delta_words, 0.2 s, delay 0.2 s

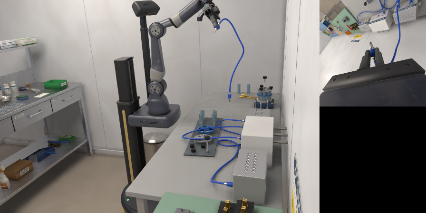R 297 108 1622, 14 68 -72, 56 55 62, 16. Base. Camera 692, -3 31 95, 100 9 0

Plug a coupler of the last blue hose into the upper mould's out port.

R left 3 up 3 near 14 cw 3 tipright 1 close 16 B500500500
